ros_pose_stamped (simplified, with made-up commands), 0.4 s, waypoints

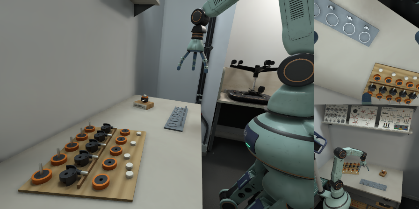R 379 -180 351, 0 0 -100, 0 100 0, 142, tips 0 -82 147, 71 41 147, -71 41 147. Base. Camera 340 710 391, 23 -93 -29, -96 -26 9
pose: {position: {x: 0.3788, y: -0.1801, z: 0.3511}, orientation: {x: 0.000, y: 1.000, z: 0.000, w: 0.000}}
gripper: {position: 0.1421}
thumb: {thumb_x: 0.0000, thumb_y: -0.0818, thumb_z: 0.1467}
index: {index_x: 0.0707, index_y: 0.0408, index_z: 0.1467}
middle: {middle_x: -0.0707, middle_y: 0.0408, middle_z: 0.1467}
base: {forward: 0.0000, left: 0.0000, turn_left: 0.000}

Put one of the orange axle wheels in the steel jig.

pose: {position: {x: 0.4168, y: -0.1474, z: 0.3262}, orientation: {x: 0.108, y: 0.994, z: 0.033, w: 0.006}}
gripper: {position: 0.1155}
thumb: {thumb_x: 0.0000, thumb_y: -0.0660, thumb_z: 0.1461}
index: {index_x: 0.0548, index_y: 0.0316, index_z: 0.1463}
middle: {middle_x: -0.0548, middle_y: 0.0316, middle_z: 0.1463}
